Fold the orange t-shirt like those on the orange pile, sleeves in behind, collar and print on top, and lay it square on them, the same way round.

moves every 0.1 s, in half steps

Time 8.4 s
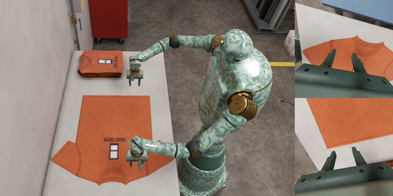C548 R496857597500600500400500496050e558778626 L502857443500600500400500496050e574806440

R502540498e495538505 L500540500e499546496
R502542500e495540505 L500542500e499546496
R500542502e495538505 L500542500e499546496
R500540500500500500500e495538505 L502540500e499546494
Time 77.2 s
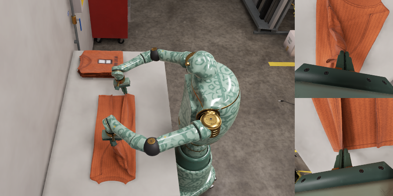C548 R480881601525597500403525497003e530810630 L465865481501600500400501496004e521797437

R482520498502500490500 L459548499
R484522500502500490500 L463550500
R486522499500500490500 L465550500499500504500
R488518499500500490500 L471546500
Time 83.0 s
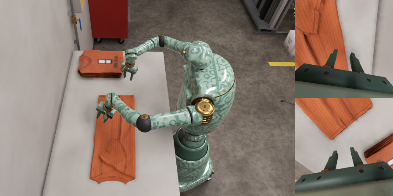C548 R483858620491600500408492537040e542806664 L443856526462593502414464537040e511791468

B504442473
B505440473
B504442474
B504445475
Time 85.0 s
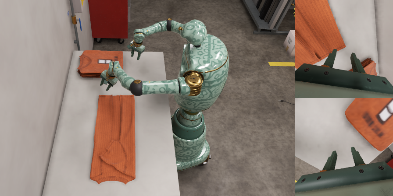C548 R494858673489599500417491555045e559807717 L441857593462592506424465554045e501791530

R496504436496518508500 L494510508490516504500
R497506428494520510500 L492512510488518506500
R495508424494522510500e472514474 L492512512488520506500
R495508422494524512500e470506474 L492514510488522506500
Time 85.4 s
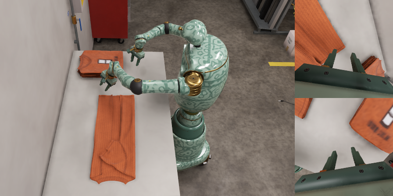C548 R493860658482598499427488568045e553811711 L439859595459591503433468567045e501793534

R495510424494524512500e468502474 L492514510486522506500
R495512426492524510500e468500472 L492514510486522506500
R493512430492524510500e466498470 L492514512488522506500
R494514432492524512500e466496468 L492516510488522508500
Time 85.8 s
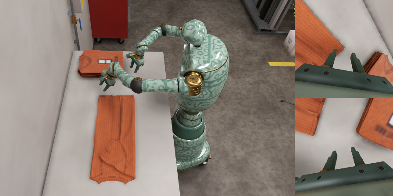C548 R492863642474597497442487580045e546811705 L437863597456590501446473580045e501795539

R494514436494522512500e466494468 L494518508486522506500
R494514438494522512500e466492464 L492516508486520506500
R492516440492524512500e466492462 L492516510488520506500
R492516444492524510500e468492462 L492516510488522506500
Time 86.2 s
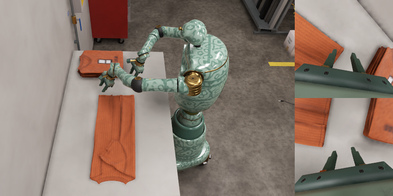C548 R490866629466594498458486589045e539810697 L435867599452588499460480589045e502798543

R494516448492522510500e470496460 L494518508488522506500
R494518448492522510500e474500460 L494518508488520504500
R494520450490520510500e478506460 L494518506490518502500
R492522454490518508500e482508462 L494518506490518502500
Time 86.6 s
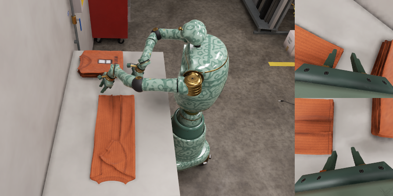C548 R489871618459591498473490596045e533810689 L433871601450587499474487596045e503800547

R494526456490518508500e480502460 L496522506490518500500
R494526458490518510500e478492458 L496522506490518500500
R494528460490518510500e478486458 L496522508490518500500
R492528466492518508500e478486458 L496522506490518500500
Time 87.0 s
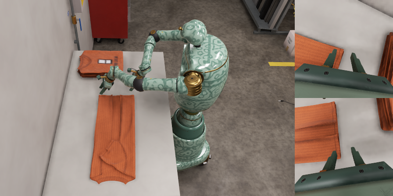C548 R487877609454589498486495599045e529808680 L432876602450587498487495599045e505804551

R494524472492516506500e482488462 L498518506492514500500
R496520476494512506500e486490468 L498516502494512502500
R498514482494510504500e490492476 L498512502496510502500
R498510488496506502500e494494484 L498508500496506500500
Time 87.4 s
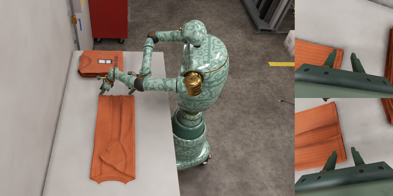C548 R486881605450587498496499600045e526807673 L431879602450587498496499600045e506807554

R498506494498502502500e498496490
L502500502500502500500
hold
hold
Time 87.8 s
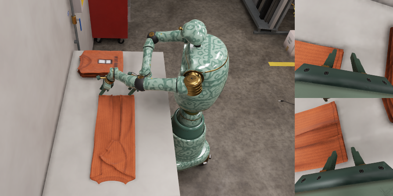C548 R486882605450586498496500600045e526806671 L431880603450587499497500600045e507807555

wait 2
R502498500
L500498502
R502498500
hold
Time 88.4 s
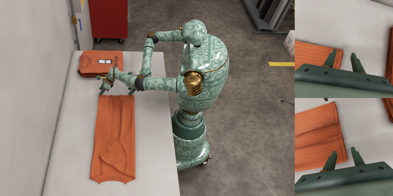C548 R486882605450587498496500600045e526806671 L431880603450587499497500600045e507807556

hold
R502504500498502500500 L502506498498500500500
R502510498 L504512496
R502516498496500500500e500506498 L506516494496500500500
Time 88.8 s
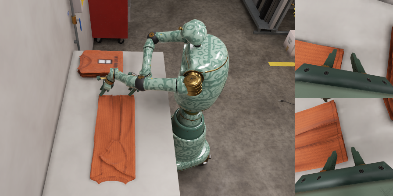C548 R486883605450587498497501600045e526807672 L432881603450587498497501600045e507808556

R502518496496500500500e498502496 L504516492
R504518496496500500500e500502496 L504518492496500502500
R504518496496500500500e500504496 L504518492496500502500
R504516496496500500500e500504496 L504516494496500500500
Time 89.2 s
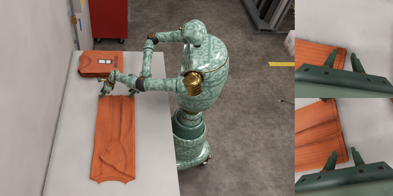C548 R487887604450587495497504600045e526808671 L432886601450586495497504600045e508810557

R502514498e500504496 L504514496496500500500
R500508498498500500500e500502498 L502506498
hold
hold
R502498500
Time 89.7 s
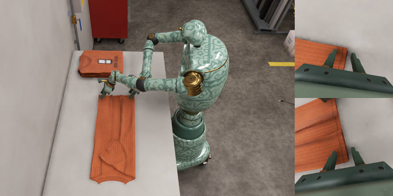C548 R487889603450587494497505600045e526808670 L433887600450586494497505600045e509812558

hold
R502500500 L502500500
R500504500 L502504500
R500506500 L500506500
R500506500 L500506500
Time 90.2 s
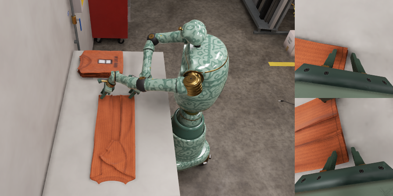C548 R487890603450587494497505600045e526809670 L433888601450586494497505600045e509812559

R502506500 L502506500
R502506500 L502506500
R502504500 L500506500
R500504500 L500506500
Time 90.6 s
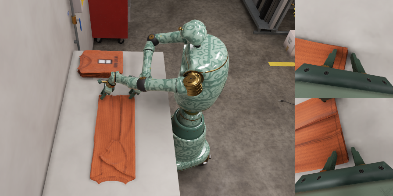C548 R487891603450587494497505600045e526810670 L433889600450586494497505600045e510813560

R500506500 L502506500
R500506500
R500506500
R500506500
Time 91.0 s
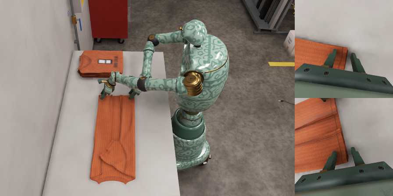C548 R487892603450586494497506600045e526810670 L433889601449586493497506600045e510813560

hold
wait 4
R500506500502500498495 L500504500502498498495
hold
L502506500
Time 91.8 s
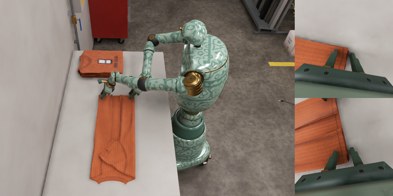C548 R487892603450586493497506600040e526810670 L433889600450586493496506600040e511813561

hold
R500504504500500500495 L500506500500500500495
hold
R500506504502500500495 L502506500502500498492
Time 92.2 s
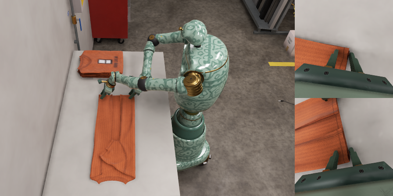C548 R487892603450586493497506600035e526810670 L433889600449586493496506600035e511814561

hold
hold
L502506502
R500506504502502498492 L502506502502500500495
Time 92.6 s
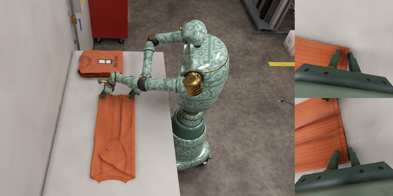C548 R487892603450586493496506600031e526810670 L433889600450586493496506600028e511813561

hold
L500506500
hold
R500506502500500498496 L500506500500500498494
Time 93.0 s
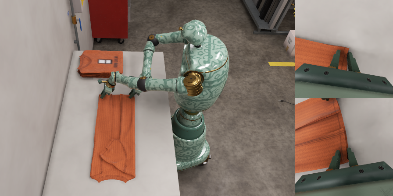C548 R487892603450586493497506600023e526810670 L433889600449586493496505600024e510813560

hold
L502506502
hold
R500506504502502500493 L502506500502500500495
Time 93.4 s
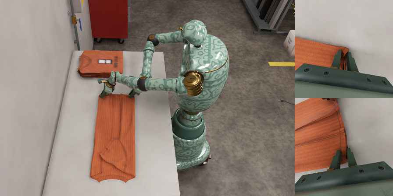C548 R487892603450586493497506600020e526810670 L433889600450586493496506600019e511813561

hold
hold
hold
R500506504502500498493 L500506502500500498493
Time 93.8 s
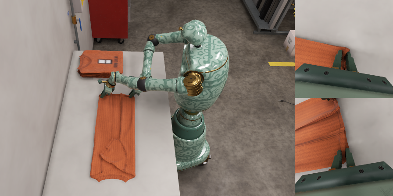C548 R487892603450586493497506600014e526810670 L433889600449586493496506600015e510813560

R500506504502500498493 L500506502500500498493
L502506502
hold
L502506500
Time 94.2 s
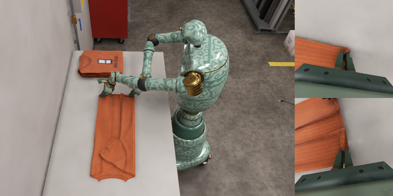C548 R487891603450586493497506600007e526810670 L433889600450586493496506600007e511813561

hold
hold
hold
hold
hold
hold
hold
hold
hold
hold
hold
hold
hold
hold
hold
hold
hold
hold
hold
L502508500
hold
L502506500
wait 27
